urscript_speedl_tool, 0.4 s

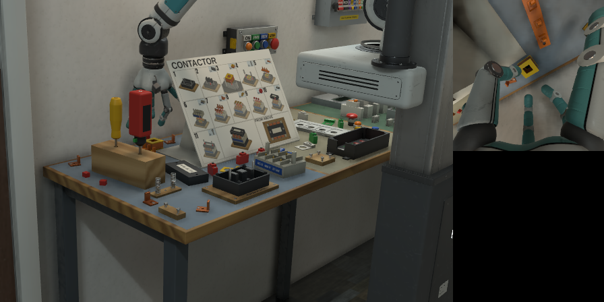R -190 455 1712, -1 100 9, -73 -7 68, 52, tips 0 -34 147, 113 -36 129, 20 27 147, -20 28 147, -113 -36 129. Base. Camera 548, 1 30 95, 100 -4 0

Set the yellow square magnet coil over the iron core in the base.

speedl(in_tool([-0.001, 0.001, 0.091, 0.00, 0.00, 0.00]), a=5)
rq_move(171)
set_thumb([0.000, 0.000, 0.000])
set_index([0.000, 0.000, 0.000])
set_middle([0.000, 0.000, 0.000])
set_ring([0.000, 0.000, 0.000])
set_little([0.000, 0.000, 0.000])
set_base([0.000, 0.000, 0.000])
